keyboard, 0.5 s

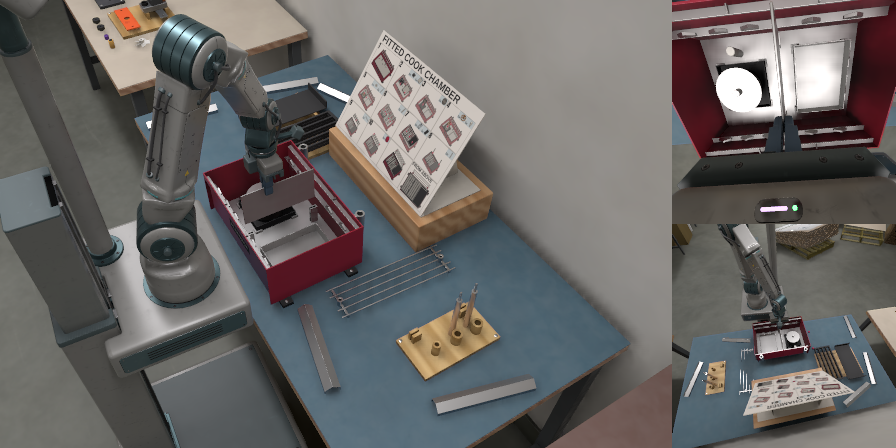R -170 1057 1088, 0 100 -1, 50 -1 -87, 3. Base. Camera 1252, 0 74 68, 100 0 0

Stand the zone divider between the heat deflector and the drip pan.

> d4 f34 s2 x2
